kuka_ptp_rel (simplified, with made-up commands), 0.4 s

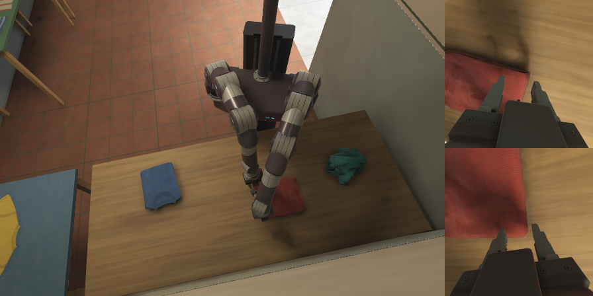R joints -33 62 17 91 81 7 -72, 398 59 859, 6 18 -98, 41 -90 -14, 50. L joints -11 73 19 50 -9 43 42, 544 121 862, -6 12 -99, 41 -90 -14, 53. Torso joints 846. Base. Camera 781 56 2073, -41 -16 -90, -22 97 -7

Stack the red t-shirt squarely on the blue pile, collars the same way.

R: PTP_REL {A1 0.04, A2 3.40, A3 1.66, A4 -4.73, A5 0.28, A6 -0.34, A7 -0.44}
L: PTP_REL {A1 -0.08, A2 5.33, A3 -1.46, A4 -3.98, A5 0.04, A6 0.14, A7 0.04}
